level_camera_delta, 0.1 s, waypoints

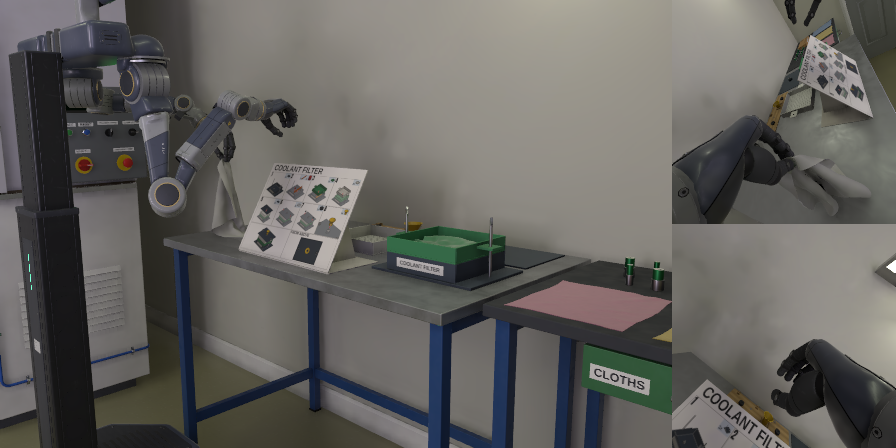R -160 33 1858, 38 71 60, 37 -71 60, 21, tips 15 29 124, 21 65 126, 4 65 126, -13 65 121, -27 68 109. L -387 139 2149, 20 98 -6, -93 21 29, 0, tips 14 -39 124, 22 -51 126, 9 -54 127, -13 -47 122, -28 -49 109. Base. Camera 1270, 0 17 99, 100 1 0

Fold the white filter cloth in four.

R500500500500500501501t500498500i500501500m500500500r500500500l500499500 L517500499500501500500t507457474i497525487m496515492r500500500l500499500 B490511500
